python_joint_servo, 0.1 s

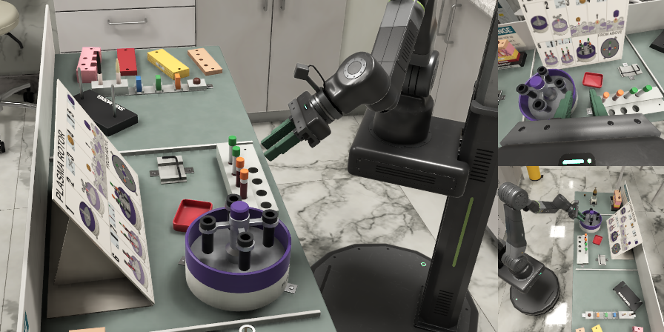R joints -86 30 98 -65 46 -74, 267 536 213, 67 33 -66, 43 -90 0, 32. Torso joints 449. Base. Camera -34 1623 932, 25 -79 -56, -95 -32 4
arm.servo_j([-1.506, 0.528, 1.703, -1.142, 0.796, -1.283])
arm.gripper.move(0.032)
torso.move(0.449)
base.move(0.000, 0.000, 0.000)

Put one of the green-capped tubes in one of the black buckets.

arm.servo_j([-1.430, 0.474, 1.826, -1.230, 0.748, -1.195])
arm.gripper.move(0.029)
